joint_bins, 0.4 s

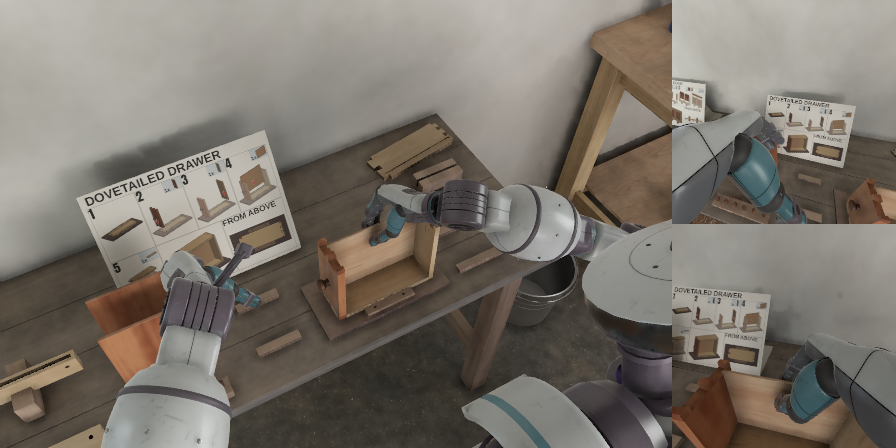R joints 68 27 -50 121 24 -82 78, 680 68 164, 11 47 -88, 99 -9 7, 2, tips 22 43 153, 30 65 155, 6 67 154. L joints 108 96 -71 130 76 -60 79, 588 414 348, 21 -46 -86, -87 -49 5, 109, tips 21 7 153, 30 -123 155, 6 -123 154. Torso joints 451. Base. Camera -43 493 1266, 56 -26 -79, -46 -89 -3

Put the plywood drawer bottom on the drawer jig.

128 128 128 128 128 128 128 47 128 119 128 128 138 128 128 137 128 128 128 128 128 128 128 128 234 128 128 128 128 128 128 128 128 128 128 128 128 128
